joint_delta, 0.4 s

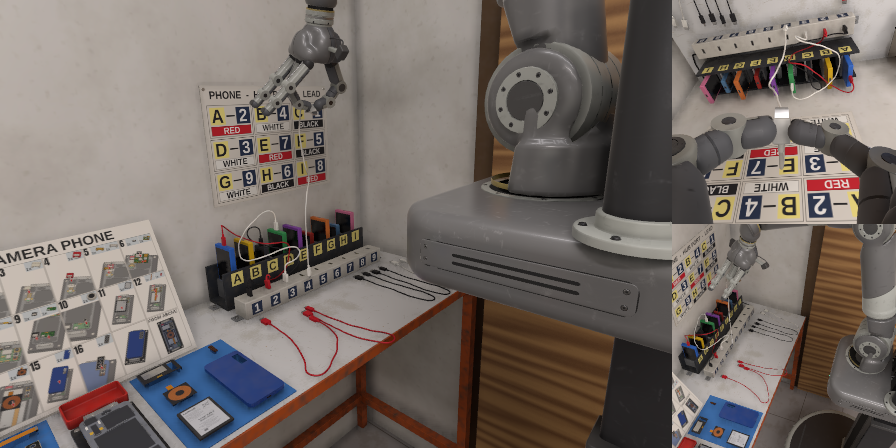R joints 9 10 -5 102 -15 60 -106, 613 -129 1266, 29 -7 -96, 23 97 0, 9, tips 0 -19 158, 30 125 157, 0 13 159, -30 124 158. Torso joints 879. Base. Camera -108 535 1267, 68 -68 -27, -72 -70 -4

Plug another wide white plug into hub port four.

R500500500500500500500491t500514491i500502499m500480488r500500500 B500500500
